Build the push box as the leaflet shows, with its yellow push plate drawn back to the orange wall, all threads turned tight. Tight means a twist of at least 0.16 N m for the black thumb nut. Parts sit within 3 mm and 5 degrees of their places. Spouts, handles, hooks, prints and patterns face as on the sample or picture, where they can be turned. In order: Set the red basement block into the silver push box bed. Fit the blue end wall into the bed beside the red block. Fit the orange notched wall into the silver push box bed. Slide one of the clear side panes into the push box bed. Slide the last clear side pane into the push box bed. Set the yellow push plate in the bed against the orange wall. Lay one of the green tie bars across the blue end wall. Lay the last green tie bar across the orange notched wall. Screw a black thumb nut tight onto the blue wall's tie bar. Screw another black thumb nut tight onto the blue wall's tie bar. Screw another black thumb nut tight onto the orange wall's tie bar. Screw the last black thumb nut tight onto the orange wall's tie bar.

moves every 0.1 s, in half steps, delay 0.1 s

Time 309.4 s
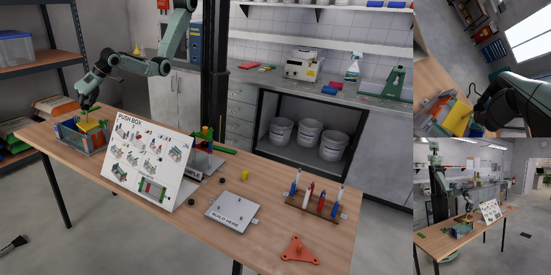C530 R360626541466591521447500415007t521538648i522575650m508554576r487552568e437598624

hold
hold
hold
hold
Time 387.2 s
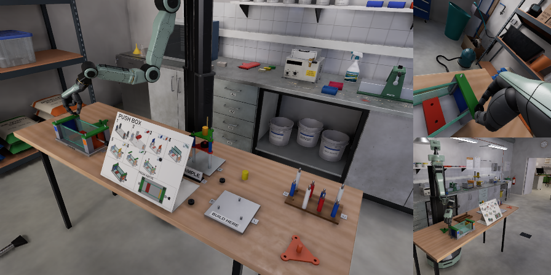C530 R320652582500600500400500500006t519539648i521575649m508552582r486549573e418612638

Rm500500496r500501497
R500500500500512500500
R500500500500538500500m500501497r500501497
R500500500500560500500
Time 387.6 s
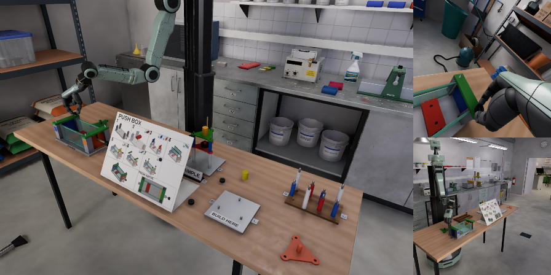C530 R320652582500600500401500514005t517539647i522574649m508553577r486550570e417611636

R500502500502548500500t507525491i504476491m500501498r500501498
R502508502502520500500t506519493m500501499r500501499
Rt507520492i503480492
hold
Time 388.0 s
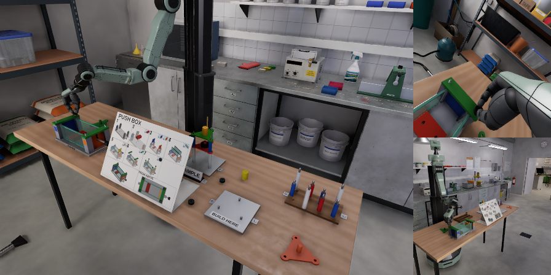C530 R320651582499600500406499534000t516545646i524568648m508554576r486551568e415609632

R502510500500502498500t506518493i501483493
R502510498500520498500t505515495i500486494
R502510500502544498500t505512496i500489496
R504510502502540498500t506509497i500491497
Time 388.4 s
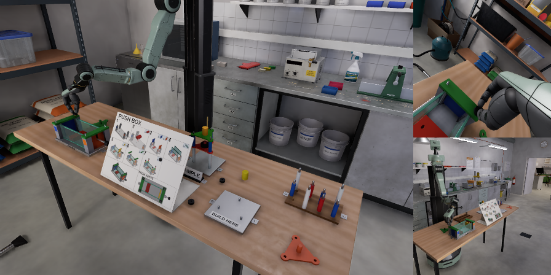C530 R320651582499600500413499549000t514546646i523567647m508554576r486551568e412607628

R504510500502518498500t507508498i500493498
Rt507507498i500494498
Rt507506499i500495498
R500500500500500500500t506505499
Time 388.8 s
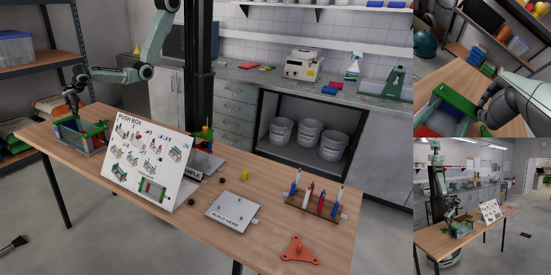C530 R320651582499600500417499556000t514546646i523568648m508554576r486551568e411606626

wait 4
R500500500
hold
hold
hold
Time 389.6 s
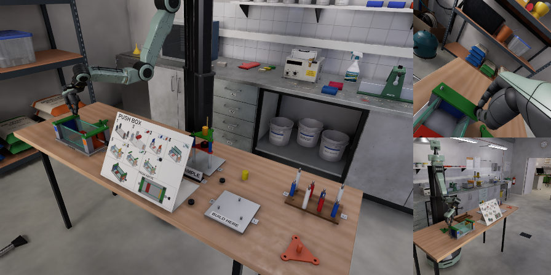C530 R320651582499600500417499556000t516545646i522568648m508554576r486551568e411606626

Rt504505499i500496499
Rt504498500i500502500m500500502r500499504
Rt503488502i498511502m500498509r500499506
Rt502484502i498515502m500499508r500496509
Rt500484502r500498508
Rt500492501m500500503r500499506
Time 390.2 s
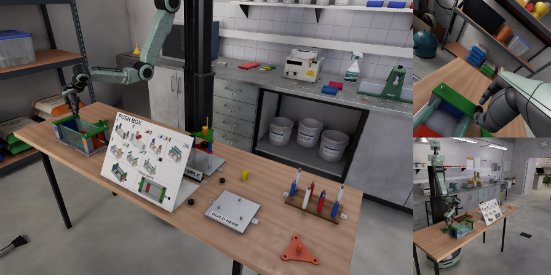C530 R320651582499600500417499556017t519531648i520581650m508553584r486548577e411606626

Rt500498500m500500503
hold
Rm499500503
hold
Rm500500502
Rm500500502
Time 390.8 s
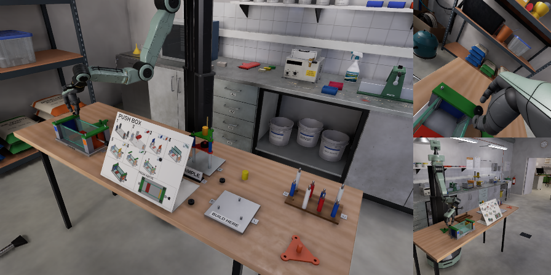C530 R320651582499600500417499556020t519529648i520583650m508552589r486548580e411606626

hold
R500494500t500499500i499501500
R504480500500500498500
R520468500500496498500
R554466498500484498500
